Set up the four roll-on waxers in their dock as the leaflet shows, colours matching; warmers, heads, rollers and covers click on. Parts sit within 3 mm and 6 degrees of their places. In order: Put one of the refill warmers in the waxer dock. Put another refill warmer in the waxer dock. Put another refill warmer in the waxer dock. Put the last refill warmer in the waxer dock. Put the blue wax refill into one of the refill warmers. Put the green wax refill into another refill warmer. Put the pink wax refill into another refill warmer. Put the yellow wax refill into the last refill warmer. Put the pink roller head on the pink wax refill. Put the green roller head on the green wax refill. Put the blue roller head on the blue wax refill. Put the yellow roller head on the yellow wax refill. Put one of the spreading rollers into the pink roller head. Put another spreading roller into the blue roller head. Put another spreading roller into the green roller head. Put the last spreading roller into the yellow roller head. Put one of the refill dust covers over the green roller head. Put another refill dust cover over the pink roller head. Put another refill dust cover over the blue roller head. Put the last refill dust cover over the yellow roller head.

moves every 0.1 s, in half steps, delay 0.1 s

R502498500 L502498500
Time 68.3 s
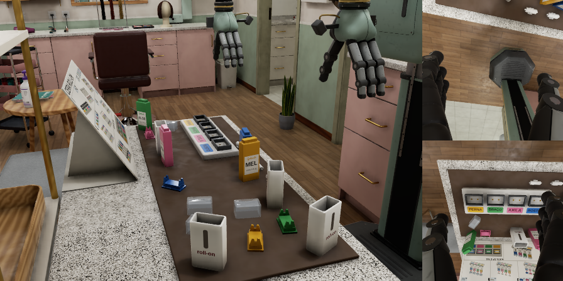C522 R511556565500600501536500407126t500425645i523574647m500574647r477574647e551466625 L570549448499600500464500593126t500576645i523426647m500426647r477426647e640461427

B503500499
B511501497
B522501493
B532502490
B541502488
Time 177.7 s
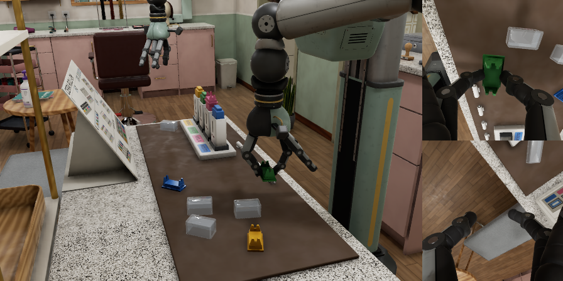C522 R454566607500600500465500406045t500468645i523599632m500530647r477603629e505475658 L528595444500600499401500490018t500518645i523403634m500483646r477406636e596503424

L474460599502496499500t500485494i500501501m500523490r500504503e433462521
L474462597t500484493i500505503m500524489e432456527
L472460596500498500500t500483493m500525488r500502502e428450534
L475462595500496500500i500503502m500527488r500502501e429452538
L475462595t500482492i500504502m500528486e430456543
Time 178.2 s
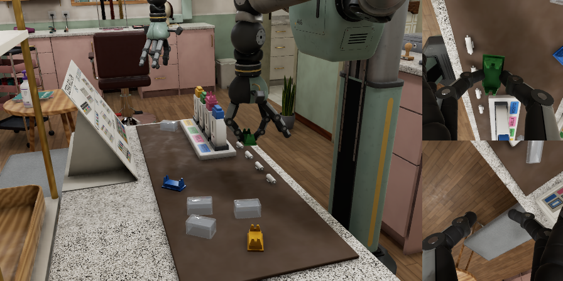C522 R454565607500600500465500406045t500468645i523599632m500530647r477603629e505475658 L519583473500600499401500486017t500518645i523409638m500483646r477411640e575489432

L472462596502498500500e430460549
L472462598502496499500t500480491i500505503m500530485r500502501e430450559
L474464597m500531484e435452562
L472464596500498500500t500479490i500502502m500532483r500503502e437464563
L472466598500496500500e437476565
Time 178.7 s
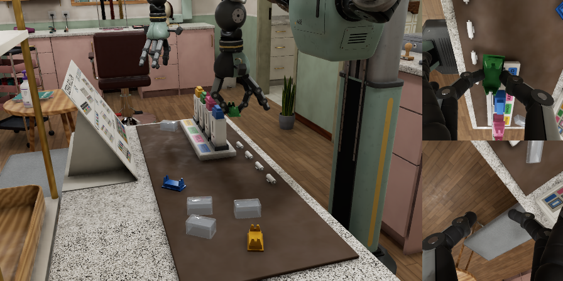C522 R454566607500600500465500406045t500468645i523599632m500530647r477603629e505475658 L511574499501600500401501483017t500518645i523414641m500483646r477414641e556477448

L474470599t500477489i500502501m500534481r500503501e440480568
L472476598502496500500e443486573
L472484598t500476489m500536480r500502501e445492575
L473492601502498500500t500475488i500502501m500537478r500501501e445496581
L472498598500496500500
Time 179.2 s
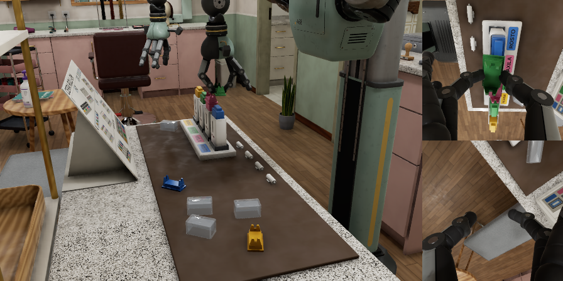C522 R454566607500600500465500406045t500468645i523599632m500530647r477603629e505475658 L502568526501600500402501480017t500518645i523416642m500483646r477417642e541473468

L472498600t500474487i500503501m500539477r500502501
L473500601502496500500t500473486i500503501m500540475r500503501
L476508591
L480518573t500472485i500502501m500542473r500502501
L485524552500498502500
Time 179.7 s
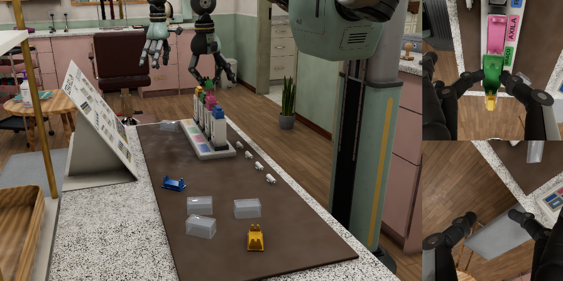C522 R454566607500600500465500406045t500468645i523599632m500530647r477603629e505475658 L495570550502600500403502477017t500517644i523420644m500483646r477420644e531475487

L492522531
L499514514
L501504502502500500500i500501501r500502501
hold
hold
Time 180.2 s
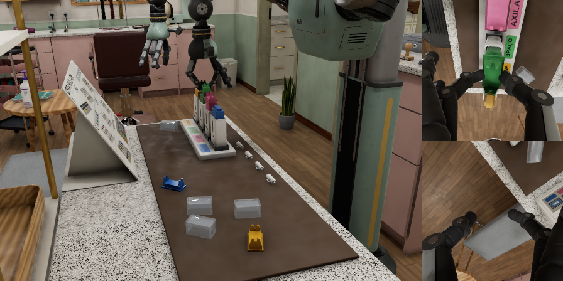C522 R454566607500600500465500406045t500468645i523599632m500530647r477603629e505475658 L493574556501600500403501476017t500517644i523421645m500483646r477422645e527479495

hold
L502498499
L503498497
L503498495
hold
hold
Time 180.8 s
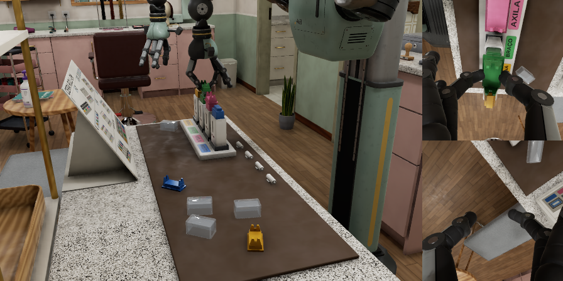C522 R454566607500600500465500406045t500468645i523599632m500530647r477603629e505475658 L493574556501600501403501476017t500517644i523422645m500483646r477422645e528479495

hold
L500506498501500496500
L500512498502500492500
L500514498
L502512499500500498500
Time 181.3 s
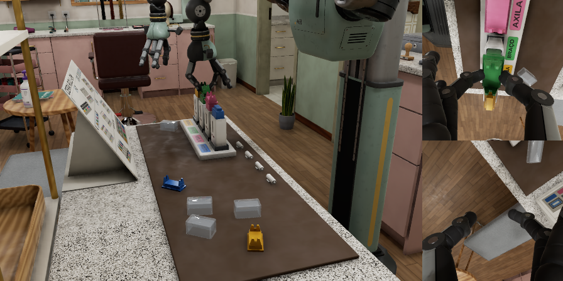C522 R454566607500600500465500406045t500468645i523599632m500530647r477603629e505475658 L492576556505600501403505476017t500517644i523422645m500483646r477422645e527480495

L504510499
L504510499
L502516499
L502520499
L502524499
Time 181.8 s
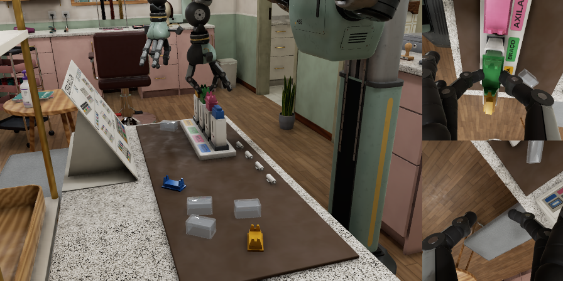C522 R454565607500600500465500406045t500468645i523599632m500530647r477603629e505475658 L492578556505600502403505476016t500517644i523422645m500483646r477422645e526482495

L502528499
hold
hold
L504512499
L505504497e501496504
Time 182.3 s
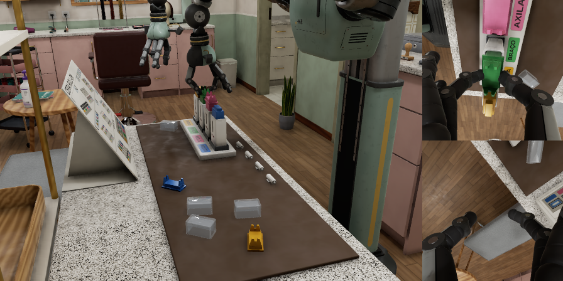C522 R454566607500600500465500406045t500468645i523599632m500530647r477603629e505475658 L492579556505600502403506476016t500516644i523422645m500482646r477422645e526483496

L503502497
hold
L504502499
hold
Lt500479490m500534482
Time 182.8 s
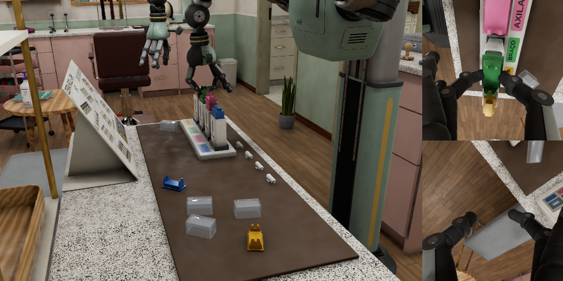C522 R454566607500600500465500406045t500468645i523599632m500530647r477603629e505475658 L492579556505600501403505476016t500516644i523422645m500482646r477422645e526481496

L502500499t500493497m500513496
Lt500501500m500500501
hold
L503498497m500500499
Lt500500499m500500499
L504494499t500502500m500498499
L504476499t500508500i500492496m500494499r500492496
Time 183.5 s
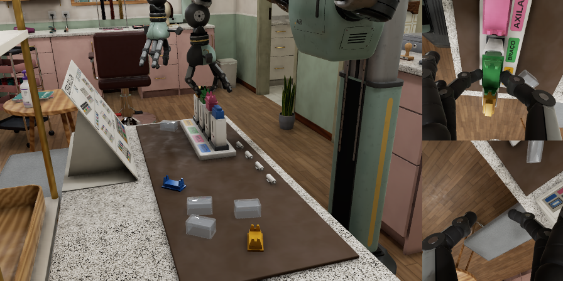C522 R454566607500600500465500406045t500468645i523599632m500530647r477603629e505475658 L492578556505600501403505476022t500519644i523422645m500479647r477422645e526481496

L503456497t500511501i500486492m500492500r500486492
L500458490500498500500t500508501i500486492m500495500r500486492
L497470477500494500500t500503501i500487491m500499501r500487491
L490484448500486500500t500502500i500489491m500499500r500489493
L484494420500478502500t500501500i500491493r500491494e520480453
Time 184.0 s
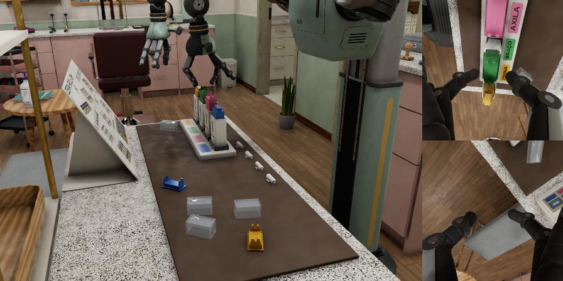C522 R454566607500600500465500406045t500468645i523599632m500530647r477603629e505475658 L491570550505600502404505471037t500528645i523404634m500473647r477404634e529477491

L482500403500474502500i500494495r500494495e525478446
L482498397500474502500r500497497
L480498396500472502500r500498498
L478498394498472501500i500497497
L480504396498474501500i500496496
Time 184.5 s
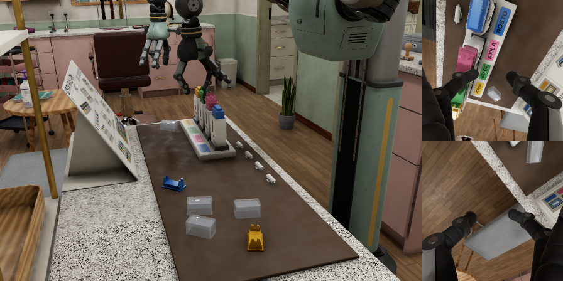C522 R454566607500600500465500406045t500468645i523599632m500530647r477603629e505475658 L486570523503600502415504448039t500529645i523401632m500472646r477400632e537474474

L480508396498472501500i500496496r500496496
L482514397500472502500
L482520397500472502500
L480528403498474501500e511520470
L481538407498476501500e504530474
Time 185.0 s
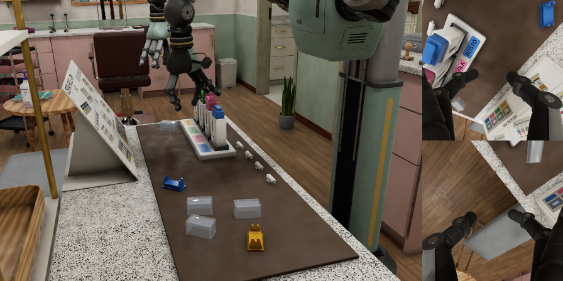C522 R454566607500600500465500406045t500468645i523599632m500530647r477603629e505475658 L481574497502600502429503429039t500529645i523401632m500472646r477400632e542478463

L483550416498478501500e500544475
L486564421498478501500e497550479
L487572427498480501500e493548488
L486572429500482502500
L487566433498482501500
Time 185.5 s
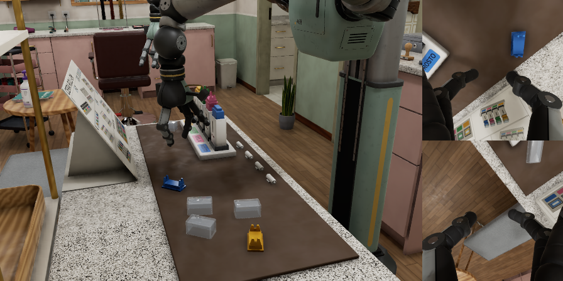C522 R454566607500600500465500406045t500468645i523599632m500530647r477603629e505475658 L476590475501600501445502416039t500529645i523401632m500472646r477400632e542489456

L490560440497484503500
L492544455500488502500
L495528470500492502500
L499512487
hold
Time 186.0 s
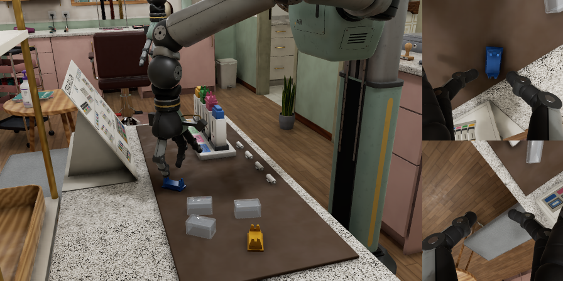C522 R454566607500600500465500406045t500468645i523599632m500530647r477603629e505475658 L474603462500600500455500411039t500529645i523401632m500472646r477400632e541499455

L502498500
hold
L502500500
L504506501500498500500
L504514501
L504522501
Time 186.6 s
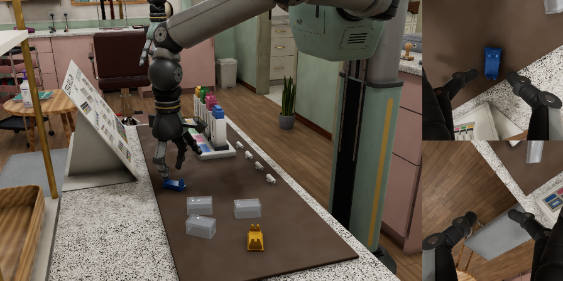C522 R454566607500600500465500406045t500468645i523599632m500530647r477603629e505475658 L474604462500600500456500410039t500529645i523401632m500472646r477400632e541500455

L504528501
L502530500
L502526500t500499500i500497497m500501500r500497497
L502518500t500495500m500505500
L502508500t500492500m500508500
